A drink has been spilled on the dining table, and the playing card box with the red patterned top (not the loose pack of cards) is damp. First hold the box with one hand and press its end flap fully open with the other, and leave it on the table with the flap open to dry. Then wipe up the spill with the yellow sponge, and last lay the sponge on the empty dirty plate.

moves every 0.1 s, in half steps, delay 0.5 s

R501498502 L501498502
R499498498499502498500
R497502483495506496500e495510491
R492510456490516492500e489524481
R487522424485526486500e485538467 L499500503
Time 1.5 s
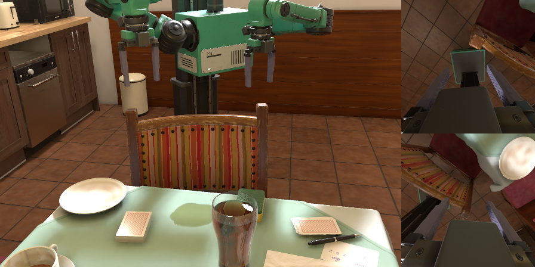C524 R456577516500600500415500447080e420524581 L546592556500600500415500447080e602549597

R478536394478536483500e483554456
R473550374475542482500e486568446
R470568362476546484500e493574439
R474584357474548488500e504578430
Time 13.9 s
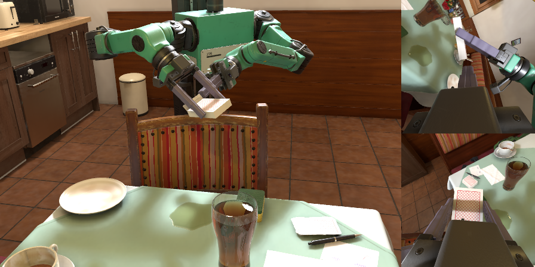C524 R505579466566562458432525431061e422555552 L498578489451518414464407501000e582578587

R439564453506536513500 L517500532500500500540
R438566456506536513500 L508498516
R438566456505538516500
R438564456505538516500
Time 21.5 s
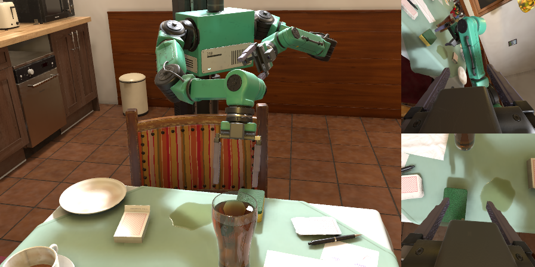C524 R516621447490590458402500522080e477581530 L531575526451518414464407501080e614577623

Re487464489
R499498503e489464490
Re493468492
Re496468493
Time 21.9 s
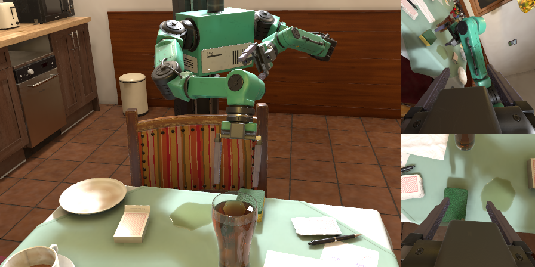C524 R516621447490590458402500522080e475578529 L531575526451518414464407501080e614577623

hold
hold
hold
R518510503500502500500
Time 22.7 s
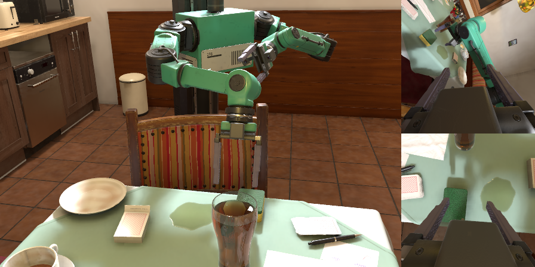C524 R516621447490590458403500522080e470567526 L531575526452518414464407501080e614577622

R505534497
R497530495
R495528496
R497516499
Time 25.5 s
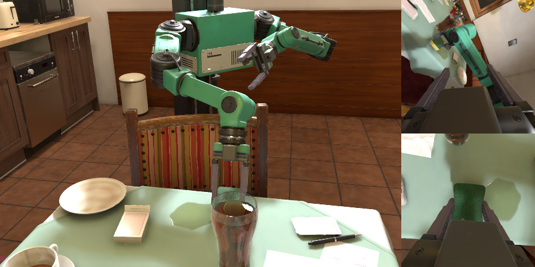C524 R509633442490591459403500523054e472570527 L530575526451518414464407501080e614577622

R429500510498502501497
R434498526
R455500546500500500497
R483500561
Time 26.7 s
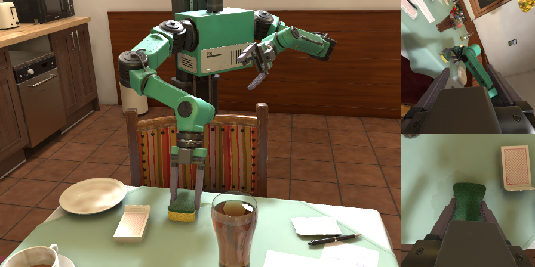C524 R487637448490590459403500524048e449570532 L530575526451518414464407501080e614577622

R455498464497498499497
R437498489
R426500509497500499497
R429500526
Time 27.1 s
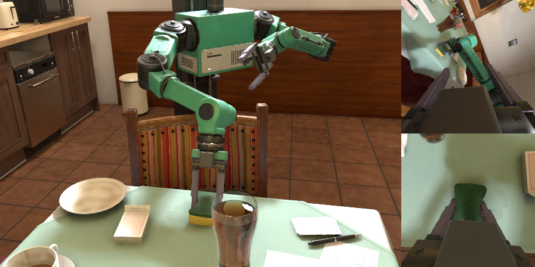C524 R499637441490591460403500524047e463572528 L531575526452518414464407501080e614577622

R448500545501502502497
R472498559
R499486557500500500497
R511470549e466480509
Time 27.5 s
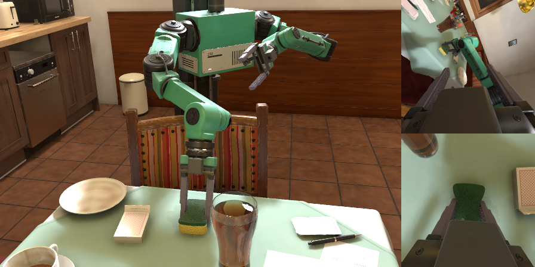C524 R490637435491591459403500523045e467572527 L531575526451518414464407501080e614577622

R490448534500500500497
R456434524
R425442522503500501497
R407458524
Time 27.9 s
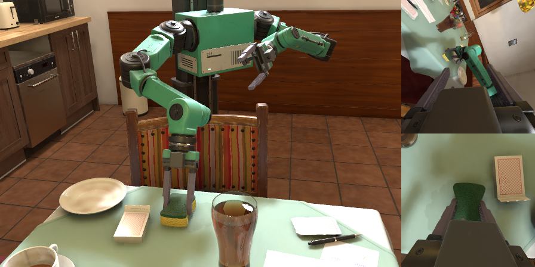C524 R481636444490590458403500524044e450571531 L530575526451518414464407501080e614577622

R398478524500500500497
R395492524
R395498524500502500497
R396500525
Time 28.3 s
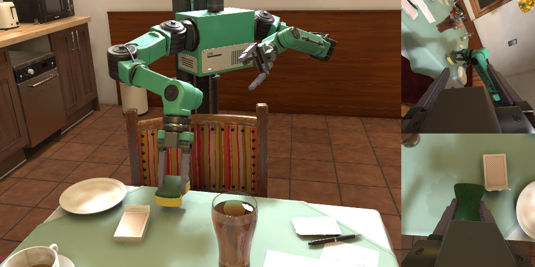C524 R476626450490590458403500523043e440566536 L531575526451518414464407501080e614577622

R398510524503500501497
R402518524
R421520520500500500497
R443518514
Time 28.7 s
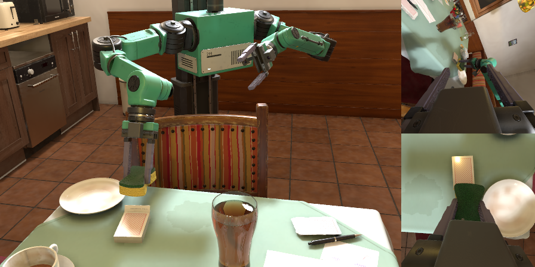C524 R453622455490590458403500523042e427560546 L530575526451518414464407501080e614577623

R470510509500500500497
hold
R501498502499500503497
hold
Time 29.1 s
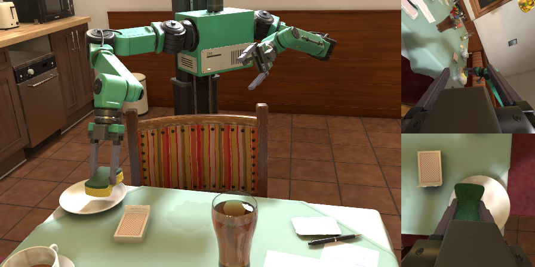C524 R432625460490591459403500523041e420556555 L530575526451518414464407501080e614577623

R502498503500500500497
hold
R501496502500500500497
hold
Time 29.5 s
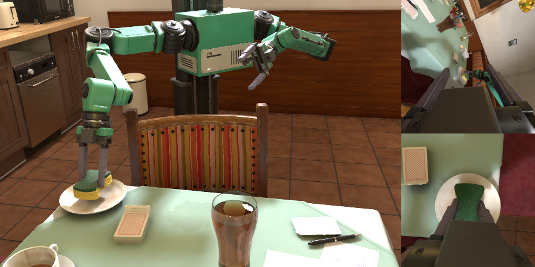C524 R426627461490591459403500523040e419555557 L530575526452518414464407501080e614577623

R501500502
R499514503499500498497
R499530503
R501534502
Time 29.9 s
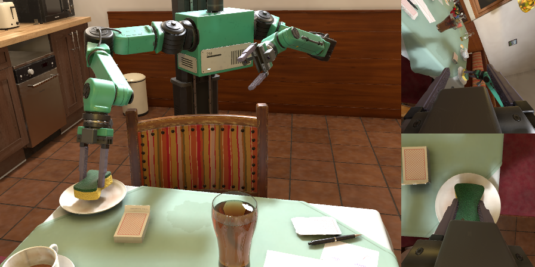C524 R426627461490591459403500523040e419555557 L530575526452518414464407501080e614577623

R502526503500500500540
R500512504
hold
hold
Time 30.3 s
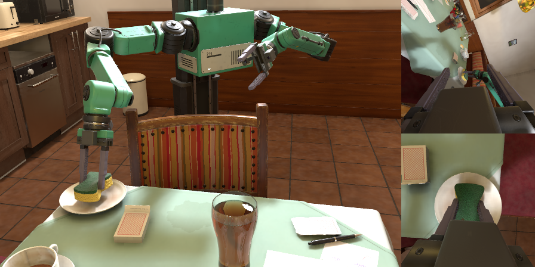C524 R426630461490591459403500523039e419555557 L531575526452518414464407501080e614577623

R501498502
hold
hold
hold
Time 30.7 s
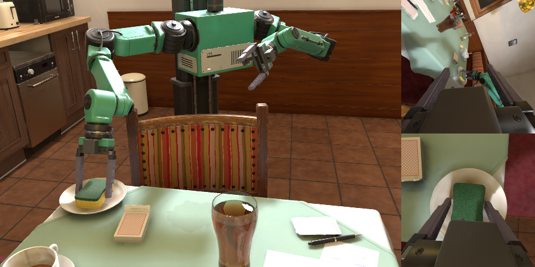C524 R426635461491591459403500523080e420556556 L530575526452518414464407501080e614577623

hold
hold
R501496502
hold
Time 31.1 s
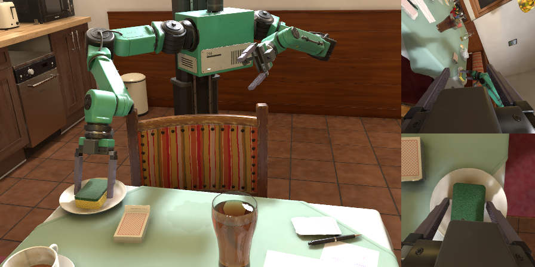C524 R426635461491591459403500523079e420556555 L530575526452518414464407501080e614577623

hold
hold
R502476508
R505452516
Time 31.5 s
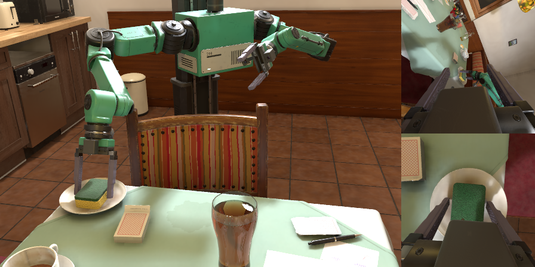C524 R426635461491591459403500523079e420556555 L530575526452518414464407501080e614577623

R506434522
R506422522e486490527
R505414523e488494526
R503416521
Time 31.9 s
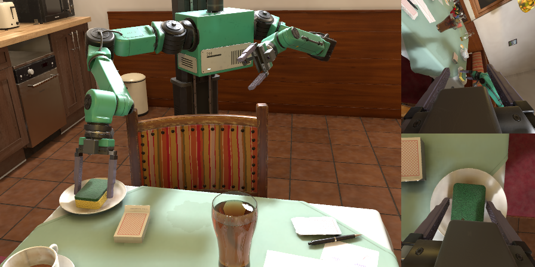C524 R427634461491591459403500523079e420556555 L530575526452518414464407501080e614577623

R503432517
R503450512
R502472508
hold
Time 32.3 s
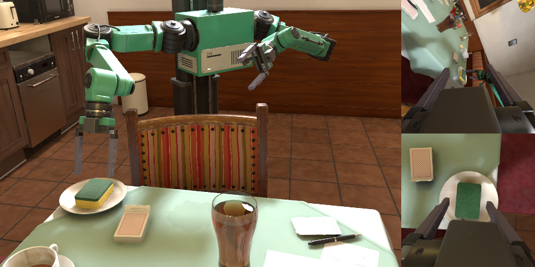C524 R428620465491591459403501523079e417553561 L530575526451518414464407501080e614577623

hold
hold
hold
hold
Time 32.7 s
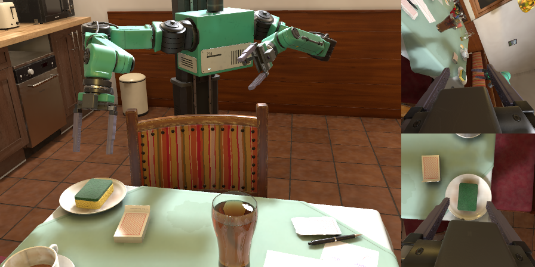C524 R428606468491591459403501523079e415552565 L530575526452518414464407501080e614577623

hold
hold
hold
hold
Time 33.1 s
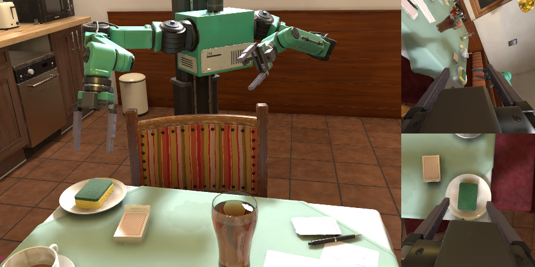C524 R428606468491591459403500523079e415552565 L530575526452518414464407501080e614577622

hold
hold
hold
hold
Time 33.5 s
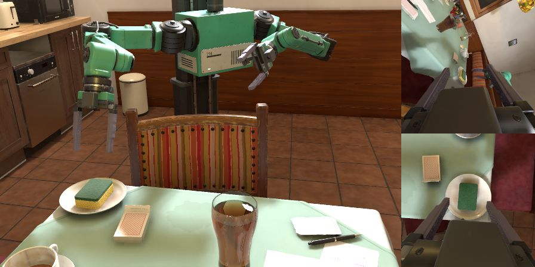C524 R428606468491591459403500523079e415552565 L530575526452518414464407501080e614577623

hold
hold
hold
hold
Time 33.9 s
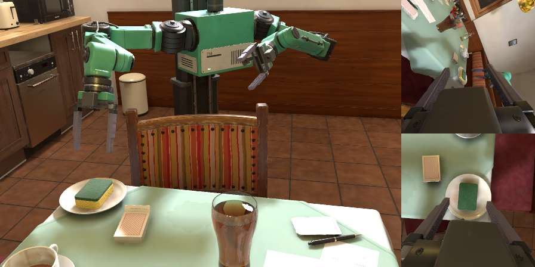C524 R428606468491591459403500523079e415552565 L530575526452518414464407501080e614577623

hold
hold
hold
hold
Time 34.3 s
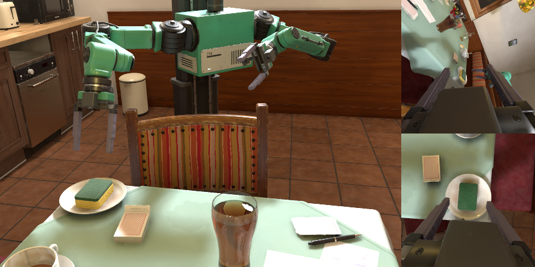C524 R428606468491591459403500523079e415552565 L530575526452518414464407501080e614577623

done
